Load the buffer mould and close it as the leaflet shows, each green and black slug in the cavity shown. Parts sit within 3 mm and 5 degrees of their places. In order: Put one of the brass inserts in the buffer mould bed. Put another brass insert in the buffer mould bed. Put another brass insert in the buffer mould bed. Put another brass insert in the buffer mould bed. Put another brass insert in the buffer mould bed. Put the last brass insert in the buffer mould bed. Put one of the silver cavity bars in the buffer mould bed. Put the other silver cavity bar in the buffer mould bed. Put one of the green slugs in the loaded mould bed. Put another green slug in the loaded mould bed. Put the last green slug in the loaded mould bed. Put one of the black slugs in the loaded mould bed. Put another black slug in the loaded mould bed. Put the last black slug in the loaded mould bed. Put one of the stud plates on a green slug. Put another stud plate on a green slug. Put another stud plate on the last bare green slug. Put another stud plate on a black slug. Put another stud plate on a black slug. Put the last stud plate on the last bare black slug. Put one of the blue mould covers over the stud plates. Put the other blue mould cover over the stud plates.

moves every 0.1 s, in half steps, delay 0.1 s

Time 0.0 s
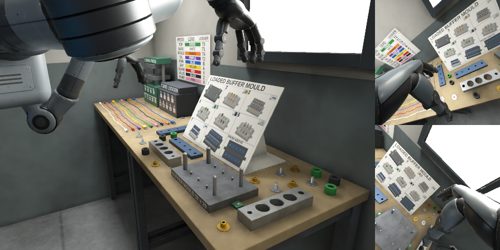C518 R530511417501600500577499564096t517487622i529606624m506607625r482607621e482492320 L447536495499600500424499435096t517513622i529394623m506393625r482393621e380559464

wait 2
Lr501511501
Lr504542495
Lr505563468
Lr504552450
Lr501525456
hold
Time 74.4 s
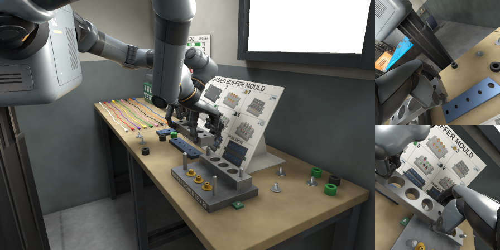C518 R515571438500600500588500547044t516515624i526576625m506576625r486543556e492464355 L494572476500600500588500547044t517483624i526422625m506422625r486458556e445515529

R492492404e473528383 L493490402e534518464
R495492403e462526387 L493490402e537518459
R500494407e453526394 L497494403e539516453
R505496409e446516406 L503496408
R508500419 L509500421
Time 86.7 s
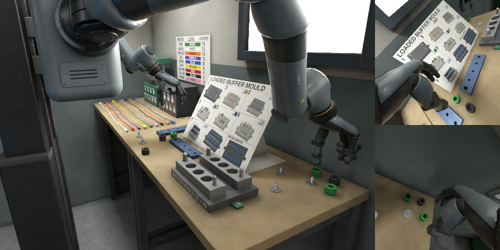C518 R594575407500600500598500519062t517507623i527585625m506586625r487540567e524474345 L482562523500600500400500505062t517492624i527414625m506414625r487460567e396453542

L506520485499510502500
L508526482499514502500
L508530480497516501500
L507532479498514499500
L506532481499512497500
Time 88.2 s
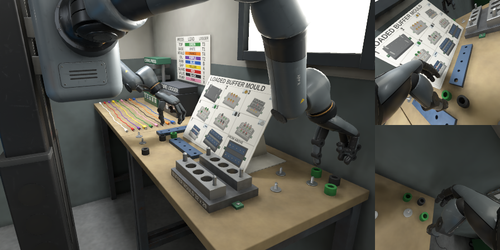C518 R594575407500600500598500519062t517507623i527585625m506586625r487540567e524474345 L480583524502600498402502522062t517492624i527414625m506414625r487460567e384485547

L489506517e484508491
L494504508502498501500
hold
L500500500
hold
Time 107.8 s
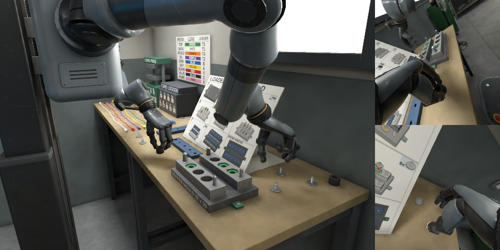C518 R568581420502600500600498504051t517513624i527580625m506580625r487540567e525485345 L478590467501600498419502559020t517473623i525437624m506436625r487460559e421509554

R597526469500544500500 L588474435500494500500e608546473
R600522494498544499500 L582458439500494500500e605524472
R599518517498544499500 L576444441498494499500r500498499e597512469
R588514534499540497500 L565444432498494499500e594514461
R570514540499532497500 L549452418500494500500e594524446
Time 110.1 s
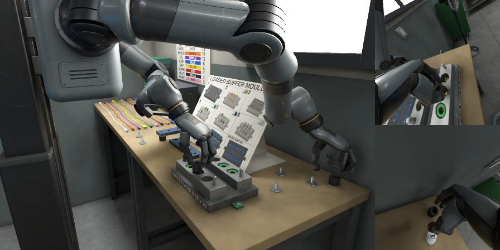C518 R604590422502600499588498452051t517513624i527580625m506580625r487540567e533497372 L506582418502600499413502549020t517473623i525436625m506436625r486457556e468531520

R507502494t500505500i500495500 L504508502
R509504495t500502500i500499500 L502510501
R508506497t500506499i500497499m500497499r500500499 L500510500
R506506496t500501500i500499500m500499500r500499500 L500510500
R503508497m500501500r500500501 L500508500
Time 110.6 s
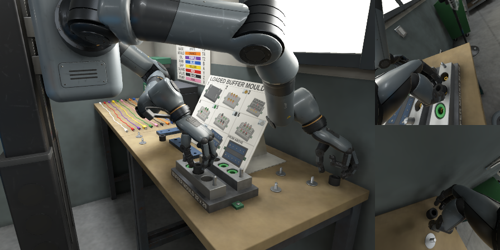C518 R606591421502600499588498452037t517520623i526574624m506573624r487540566e533498372 L506584419502600499413502549020t517473623i525436625m506436625r486457556e467532520

R503508497t500499500r500500501
R503510497m500501500
R503510497
R503510499 L499500502
R500510500
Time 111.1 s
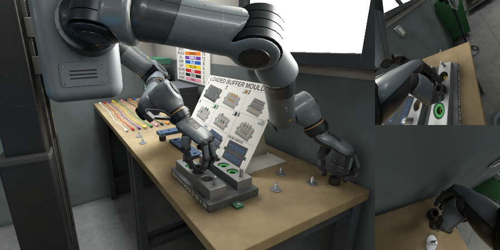C518 R607594420502600499588498452038t517520623i526574625m506574625r487540567e533500373 L506585419502600499413502549020t517473623i525436625m506436625r486457556e467532520

R500508500
hold
R500500500
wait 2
Rt500504500i499494500m500495500 L500500500t501494499i500503499m500503499
R500500500 L500502500t500499500i500501500m500501500
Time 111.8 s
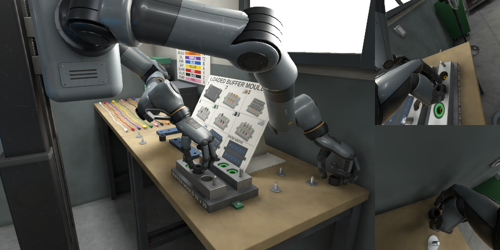C518 R607595420502600499588498452038t517520623i526574625m506574625r487540567e533501373 L506585419502600499413502549021t517473623i525436625m506436625r486457556e467532520

Rt500504500i499494500m500495500 Lt500501500i500499500m500499500
Rt500504500i499494500m500495500 Lt500501500i500498500m500498500
Ri499494500m500495500 Lt500502500i500497500m500497500
Rt500503500i499494500m500495500 L500498500t500502500i500497500m500497500
Rt500499500i500499499m500495500 L500486500t500508500i501490500m500491500r500502504
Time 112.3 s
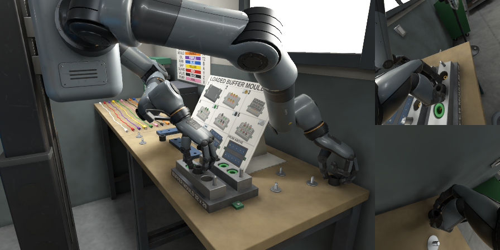C518 R607595420502600499588498452025t517524624i525566625m506565625r487540567e533501374 L506585419502600499413502549026t517476624i525433625m506433625r486457556e467532520

Rt500499500m500494500 L499474502500498500500t500512500i501487500m500487500r500501505
Rt500503499i500496499m500499499 L495460511500496500500t500509500r500501505
Rt501510498i499493499m500498498r500500498 L489450526500494500500r500501506e496480524
R498488499t501511498r500500497 L479458556500486500500e477480545
R496474500t501511498m500497499 L470474583500480500500r500501504e452482563
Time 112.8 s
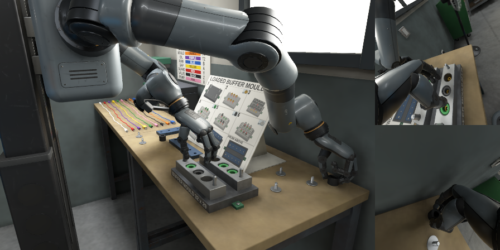C518 R607595420502600499588498452023t517524623i525563625m506563624r487540566e533500373 L505576423502600499411502546050t517487624i527420625m506420625r487459563e465528526

R482456501500490500500i499493498r500500497 L464492598500476500500e430486570
R465450501500480500500r500500497 L463504599500476500500e420482569
R454462496500476500500t501511498m500496499r500500497 L469510580500480500500r500500501
R452480495500476500500t501512497i499492498m500495498r500500497 L477512560502486501500
R452492495500474500500t501514497r500500497 L484510550502488501500
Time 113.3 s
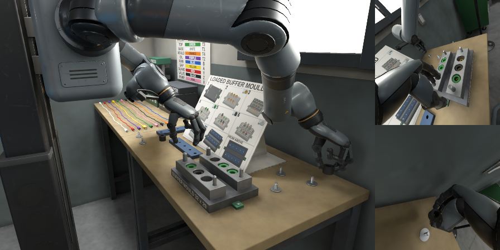C518 R599585420503600499593497464022t517525623i525563625m506563625r487540561e532492362 L496575446502600498404503527051t517487624i527420625m506420625r487460566e447524542

R453494498499474502500i499491498e490476461 L487510547500488500500e418522514
R454494501501476503500r500501497e490478468 L488508540500490500500e374570487
R457492504502480501500i499491497 L488508540500492500500e351590458
R458494502500484500500 L488508540503492499500e357578443
R462498502500484500500r500501499 L489510541503490499500e373560435
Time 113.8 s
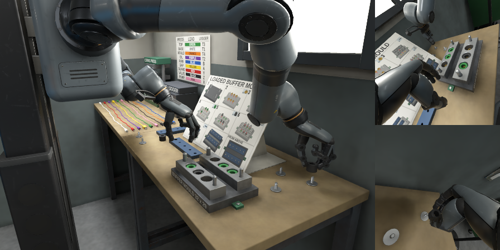C518 R587584420502600500599498485021t517526623i525563625m506562624r487541557e529487353 L493577457502600498402502519051t517487624i527420625m506420625r487459567e416538537

R464500503500484500500 L493510538503490499500e389544433
R462500502499482502500 L492512540503490499500e403530432
R442494515499480502500 L489520563503488499500e413500460
R415490528500476500500 L489530590500484500500
R397488535500470500500 L487534605500480500500
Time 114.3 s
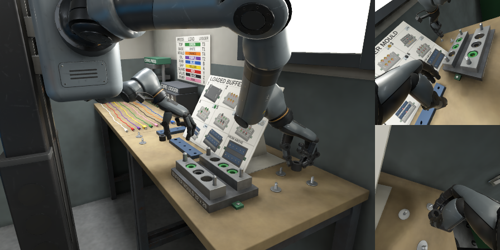C518 R574583422502600500600498502021t516525623i525563625m506562624r487542557e527486348 L490581471502600500400502509051t517487624i527420625m506420625r487459567e391541526

R393490538500466500500e493498486 L482534605500478500500
R394492536500462500500e496498490 L470528600501476498500
R395492530499460502500e496498490 L454520596503474499500
R393492527501458503500e493502491 L440514592502472501500
R393492529502456501500e499502493 L433510589500470500500
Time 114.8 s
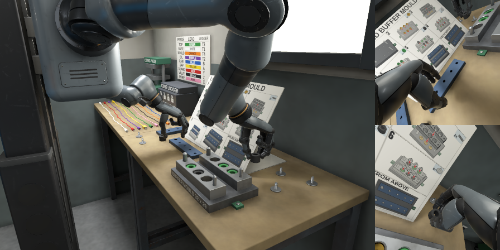C518 R545580432502600500593498536021t516525623i525563625m506562624r487542557e525486345 L482588498502600500401502487051t517487624i527420625m506420625r487459567e373524529

R400496528500458500500e503504503 L434508581500470500500
R409500525499462502500 L440510572502474501500
R434502518501472503500 L458512554502482501500
R459506511501484503500 L474514532502488501500
R481506505500492500500 L488508514
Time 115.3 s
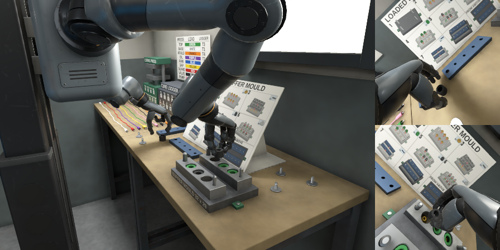C518 R522579438502600501577498564021t516525623i525563625m506562624r487542557e526488346 L468591516502600500406502466051t517487624i527420625m506420625r487459567e360513522

L496504505
hold
hold
hold
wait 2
R502502501
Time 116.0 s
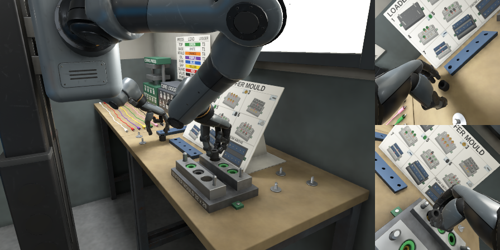C518 R521580438502600501576498565021t516525623i525563625m506562624r487542557e526489346 L467592517502600501406502465051t517487624i527420625m506420625r487459567e360513521

hold
hold
hold
R500502500 L503500499t500495500i500505500m500505500
R502504501 L507500499m500506500
R503508503 L509502499t500495500i500505500
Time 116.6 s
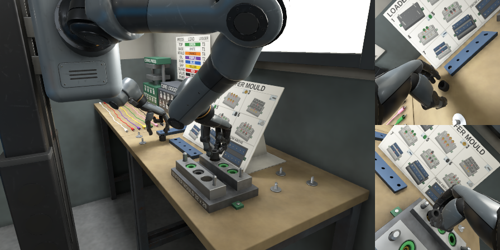C518 R521581439502600501576498565021t516525623i525563625m506562624r487542557e526489347 L467592517502600501406502465044t517484624i526423625m506424625r487459567e360514521

R503510503 L511504500t500498499i500502499m500502499
R500510500 L509504499t500494499i500504499m500503499r500500499
R498510499 L509504499t500501500i500501500m500501500r500501500
R500508500 L507506499t500498500i500502500m500502500r500500499
R500504500t502513497i499491497m500497499r500501500 L507510499t500501500i500499500m500499500r500500501
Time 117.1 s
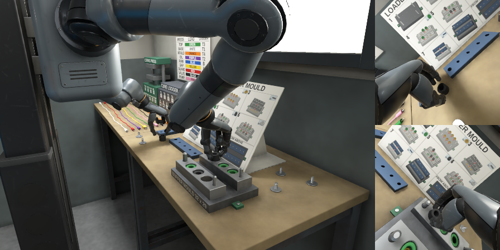C518 R521583439502600501576498565021t516525623i525563625m506562624r487542557e526491348 L470593517502600501406502465037t517481623i526427625m506427625r487460566e362517522

L506510500
L504508502
R500500500 L503510499
L501510498
L500508500
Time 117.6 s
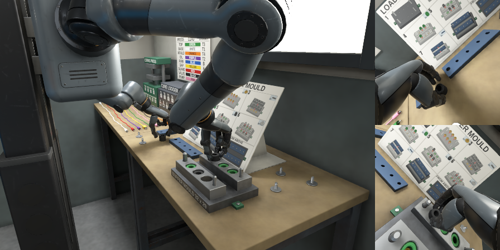C518 R521584439502600501576498565021t517525623i525563625m506562624r486543557e526491348 L471596517502600501406502465038t517480623i526426624m506426624r487460567e363519522

L500504500
hold
hold
R500500500t502511498i499492498 L500500500t500499500i500501500m500501500
R500502500t501505499i500497499m500499500 L500502500t500496500i500504500m500505500
Rt500499500i500501500m500501500
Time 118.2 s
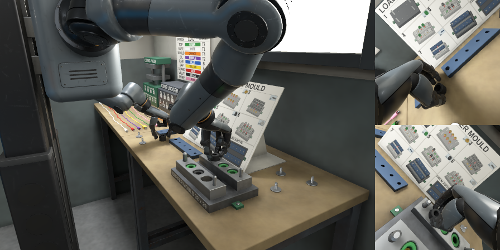C518 R521584439502600501576498565021t517525624i525563625m506563625r486543557e526491348 L471597517502600501406502465036t517479623i526428624m506427624r487460567e363520522

Ri500501500 Lt500496500i500504500m500505500
Rt500498500i500501500m500502500 Lt500497500i500504500m500505500
R500498500t500498500i500502500m500502500 Lt500497500i500504500m500505500
R500488500t500496500i500505500m500505500 Lt500497500i500504500m500505500
R503476499t500493500i501510500m500510500r500499504 Lt500502500i500504500m500499500
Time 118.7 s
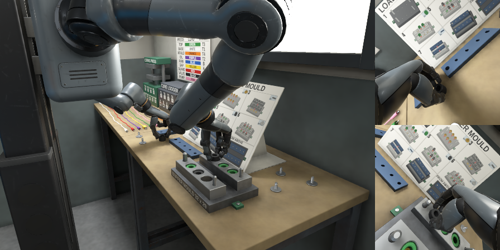C518 R521583439502600501576498565028t517522624i525567625m506566625r486543557e526491347 L471597517502600501406502465025t517475623i525434624m506434625r487460567e363520522

R510470496t500496500r500497506e496472490 Li500504500m500499500
R526470489500502500500t500499500i500505500r500498507e492464484 L500498500i500502500
R554480479502504501500r500499505e483466473 L500488500t500494499m500504499r500500499
R578494469503506499500r500500504e478476465 L505478498t501490499i500502499m500505499r500500497
R593504463503508499500e479482467 L525468487500502500500t501493499i500501499
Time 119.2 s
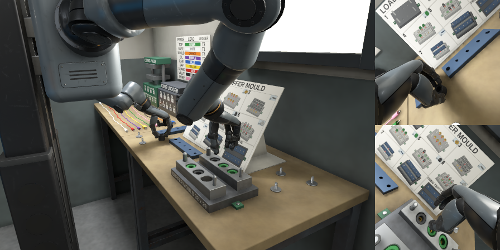C518 R532577435502600502577497563040t517518624i526575625m506575625r487540565e523483342 L471594517502600501406502465023t517475623i525436625m506435625r487460566e363519522

R599514459503510499500r500500502e484488476 L549462477500506500500t501494499i500503499r500500497
R601520460503508499500e489494485 L573464465500510500500t500493499i500504499m500504498r500500497
R600524461503508497500e493504491 L587470456500512500500t500492499i500505499m500505498r500500497
R601524466505508498500e499508497 L587472441498514499500t500491498r500500497
R600524468505508498500 L576472425498512499500t501490498r500500497
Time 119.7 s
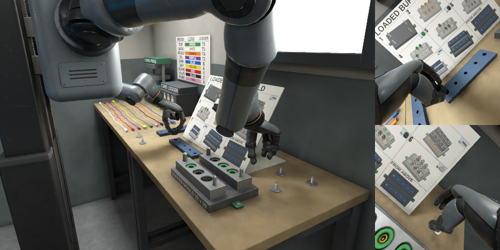C518 R559582425504600505582494557040t517519624i526575625m506575625r487540567e520482338 L489586507502600501404502473022t517475624i525437624m506436624r487460561e380530530

R600522472503508497500 L560474412500510500500t501489497m500505498
R600522478503508499500 L547478402500510500500i500505498m500506498r500499497
R596520483503506499500 L534478397498508499500t501488497
R583520489503506497500 L522480394498506499500i500506498e567556463
R555518492 L515482391500506500500r500499499e567550458
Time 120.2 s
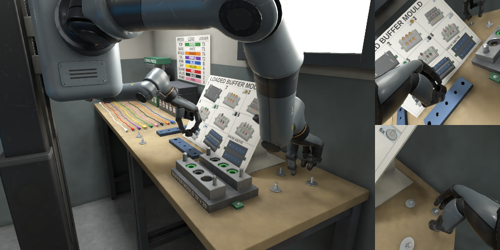C518 R585589419505600507585492552040t517519624i526575625m506575625r487540567e523489343 L501580481502600500402502481021t517474623i525437624m506436624r487459558e401547524

R530514495 L513484391500506500500e566546451
R512508496 L511486390498506499500
L511490390497508501500
L513492391499508502500
L515494391500508500500
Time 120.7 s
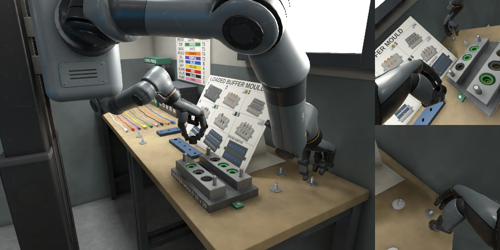C518 R589591418506600508585491551040t517519624i526575625m506575625r487540567e524491344 L504576451502600501401502487021t517474623i525437624m506436624r487458557e418558508

L516496392498508499500e562516435
L517500390498508499500e560510434
L519504391498508499500e557506430
L518508393497510501500e550500432
L516514403499510502500
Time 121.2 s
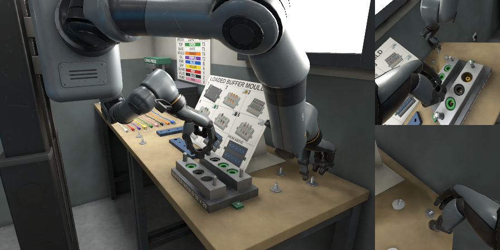C518 R589591418506600508585491551040t517519624i526575625m506575625r487540567e524491344 L509577422502600500400502495021t517474623i525437624m506436624r487458557e434560489

L515518417500508500500
L510522446
L503522471498502499500
hold
L500504500
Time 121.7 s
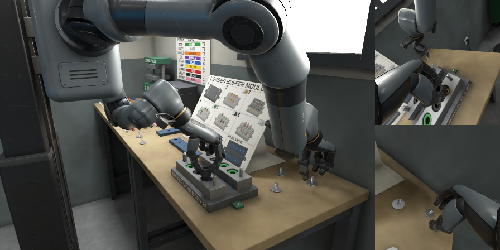C518 R589591418506600508585491551040t517519624i526575625m506575625r487540567e524491344 L511582409502600500400502498021t517474623i525437624m506436624r487458557e438559481

hold
hold
Rt500503500i500495500m500497500 L500500500
R504502502t500509500i499493500m500491500 L502502496503500499500e514496502
R507504505t500511500i499493500m500489500 L503504493505500498500e524492504
R508506506t500505500i499493500m500494500 L504506495e524492505
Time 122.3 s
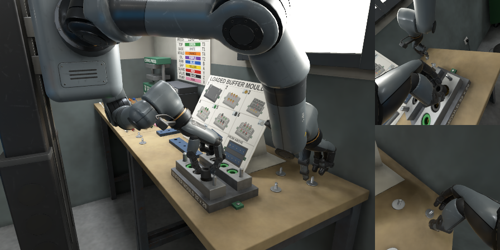C518 R589591418506600508585491551030t517524624i526570625m506569625r487540567e525492345 L512582409503600501400503498021t517474623i525437624m506436624r487458557e441559481

R509506504t500504500m500496500 L501510498502500501500e516496509
R505508504t500501499i500497499m500498499 L500512500
R503508503t500506499i500496499m500496499r500500498 L500510500
R502508501t500501500i500499500m500499500r500499500
R502510501t500503499i500498499m500498499r500500499
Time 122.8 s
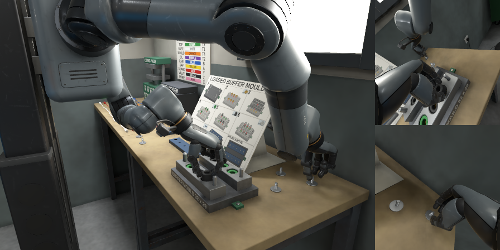C518 R591593419506600508585491551015t517531623i525563624m506562624r487540566e525494346 L512585408503600503400503498021t517474623i525437624m506436624r487458557e443558482

R502512501t500499500i500501500m500502500r500500501
R502510501 Li500505499r500499499
R500510500t500498501m500502501
R499510502
hold
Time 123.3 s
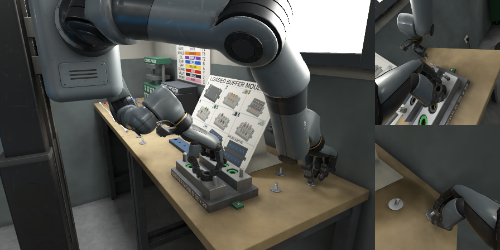C518 R591596420506600508585491551017t517530623i525563624m506564624r487540567e525496347 L512585408503600503400503498021t517474623i525437624m506436624r486457556e443558482

hold
hold
R501500498t500505500i500496500m500495500 Lt501494499i500502499m500503499
R499502497 L500502500t501500500i500501500m500501500
Rt500505500i500495500m500495500 Lt500501500i500499500m500499500
Rt500505500i500495500m500495500 Lt500501500i500498500m500498500
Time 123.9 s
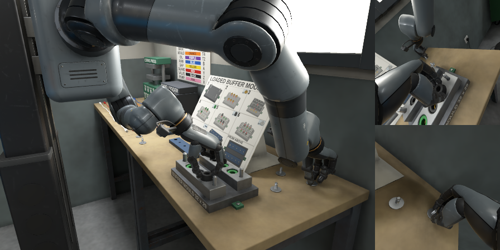C518 R591597419506600508585491551009t517534624i525559625m506559625r487540567e525497347 L512585408503600503400503498024t517476623i525436624m506435625r486457556e443558482

Rt500504500i500495500m500495500 Lt500501500i500497500m500497500
Rt500505500i500495500m500495500 L497498501t500502500i500497500m500497500
Rt500501499i500499499m500499499 L497486501t500507500i501492500m500492500r500502504
Rt501505498i500497499m500499499r500500499 L501472503t500505500r500501505
Rt501509497i500495498m500498498r500500497 L505454513t500503500r500501505
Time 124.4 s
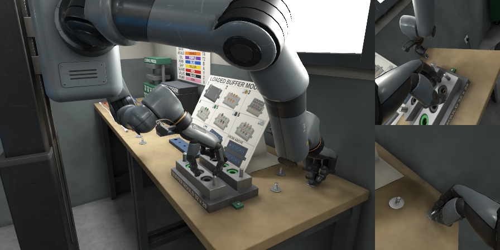C518 R591597419506600508585491551002t517537623i524557625m506554624r487540567e525497347 L512582408503600503400503498037t517481623i526428624m506427625r487458559e443558482

R500498500t501510497i500494498m500497498 L509444530r500501506
R500488500r500500497 L517448559499500497500i500499500r500501505
R496478500i499493497m500498499r500500497 L522460587r500501504e497498555
R478470500r500500497 L516478604e482500570
R457468500t503508498m500499500r500500497e491462479 L504494610498498499500r500500501e462500577
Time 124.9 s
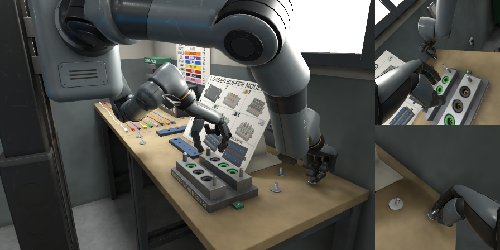C518 R589593419506600508585491551000t516539623i524556625m506551622r487540562e525493345 L516571426504600502400504498039t517481623i526426624m506426625r487460566e442558492

R431470495 L484508608499496497500r500500501e441500580
R411474491r500501497 L467514605499496497500e425494582
R400478491 L454522602501496498500e411488580
R398480495 L446526599501494498500e402478574
R397482498i499492498r500501498 L443528596500494500500e395468571
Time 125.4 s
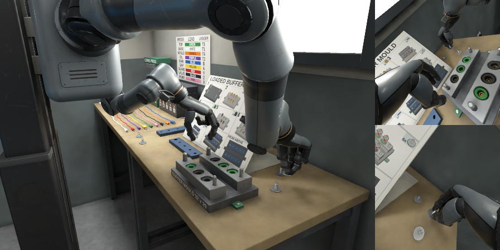C518 R566586418506599508585491551000t516540623i524557625m506551623r487541558e518486335 L507575454506600501400506495039t517481623i526426624m506426625r487460567e421555514

R398482501 L442528593498494499500e392454568
R399482499 L437530591499494497500e390440563
R402482496497500501500 L434532587501494498500
R411484496 L432530586500494500500
R422490496 L430528586498494499500
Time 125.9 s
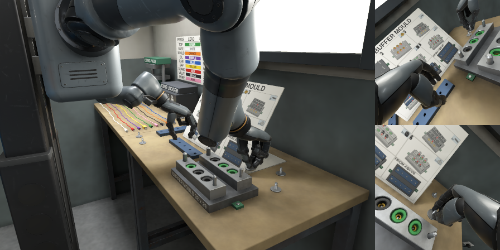C518 R540581418506600507586491551000t516539623i524557625m506551623r487542556e511484328 L490583478507600499401507489039t517481623i526426624m506426625r487460567e391538530

R445500497 L427528582e409386536
R468506498 L422526578501496498500e420380525
R487506501 L419522577501494498500e427378513
L414518573501494498500
R500500500 L407512563500494500500e440386484
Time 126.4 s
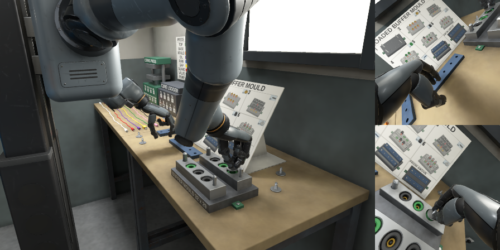C518 R532581417506600507586491551000t516539623i524557625m506551623r487542556e510485327 L470588499509600499402508485039t517481623i526426624m506426625r487460567e370506535

L404510555500496500500e451390478
L424508538500496500500e472418484
Rt504508498i499491497m500498500r500501500 L448508526e528426527
L466506520e601414576
L472506516e636414584
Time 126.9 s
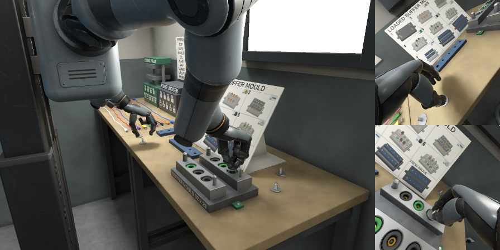C518 R531581417506600507586491551000t517539624i524556625m506550623r486543556e510485327 L452590508509600499402509482039t517481623i526426624m506426625r487460567e372481540

L474504515498498499500e622436557
R501500498 L472506515e574464526
L472508510e530486510
L481506505499498502500e509496504
L494502504e503500499
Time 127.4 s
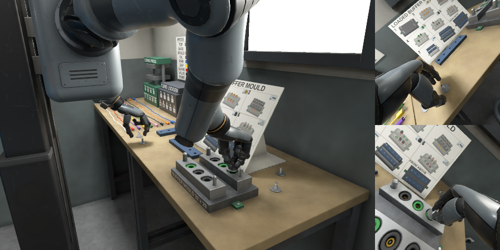C518 R532581417506600507586491551000t517539624i524556625m506550623r486543556e510485327 L445591511510600498402509481039t517481623i526426624m506426625r487460567e390472548

R501500503
L502500501500500500500
hold
hold
hold
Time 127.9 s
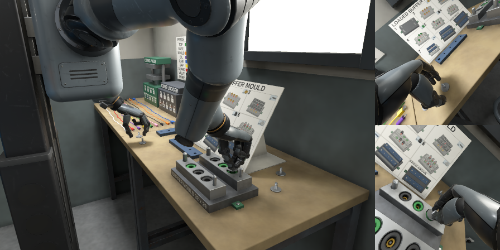C518 R532581417506600507586491551000t517539624i524556625m506550623r486543556e510485327 L445592512509600498402509481039t517481623i526426624m506426625r487460567e390472548

hold
R502502501 L503502499t500495500i500505500m500506500
R502506501 L506502500t500489500i499510500m500511500
R502510501 L508502501t500497500i500501500m500501500e494508500
R500510500 L511504500t500493499i500502500m500502499r500500498e492512499
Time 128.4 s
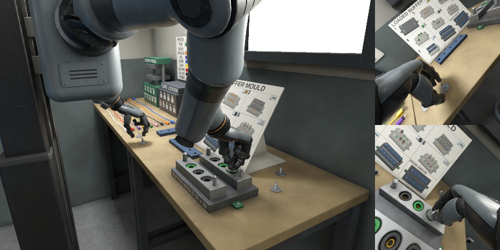C518 R532582417506600507586491551000t517539624i524556625m506550623r486543556e511486327 L446592512509600498402509481025t517474623i525432624m506433625r487460567e389473547

R500508500 L511506500t500498500i500503500m500504500r500501500e488516497
L506508500t500497500i500504500m500505500r500500501
L506508500t500498500i500504500m500504500r500500501
L506510500i500501500m500501500
L504510502t500495499i500502500m500502499r500500498e488516497
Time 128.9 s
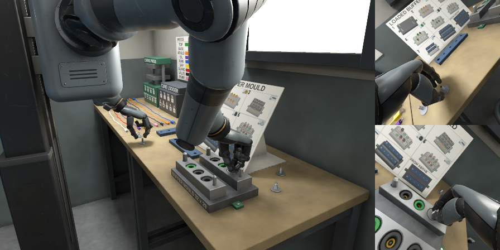C518 R532583417506600507586491551000t517539624i524556625m506550623r486543556e511487328 L449594512509600498402509481019t517471623i525435624m506436624r487460567e384478546

L502510501t500501500i500499500m500500501r500500499e494512500
L502510501t500498500i500501500m500502500e489516495
L503510499t500501501m500499500r500500501
R500500500 L501508498t500499500m500501499
Lt500501500m500499500
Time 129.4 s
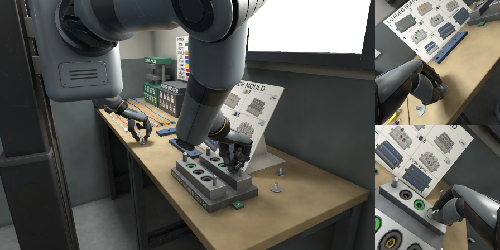C518 R532584417506600507586491551000t517539624i524556625m506550623r486543556e511487328 L449597512509600498402509481017t517470623i525436624m506437624r487460566e381482545

hold
hold
Rt502505499i500496499 L499502502t500496500i500504500m500505500
R500502500t500499500i500499500 L499502502
Ri500501500m500501500 Li500504500m500505500
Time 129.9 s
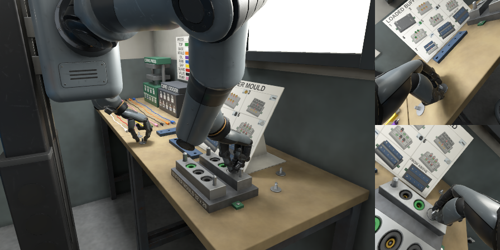C518 R532584417506600507586491551000t517538624i524557626m506550623r486543556e511487328 L449597512509600498402509481012t517468623i525439624m506440625r487460567e380482545

Rt500498500i500501500m500502500 Lt500497500i500504500m500505500
Rt500498499i500502499m500503500 Lt500497500i500504500m500505500
R500498500t500497500i500503500m500504501 Li500505500m500505500
R500488500t500492500i501507499m500511501r500499504 Lt500497500i500505500m500505500
R500478500t500488500i501511499m500516501r500497506 L499500502t500500501i500502500m500501500
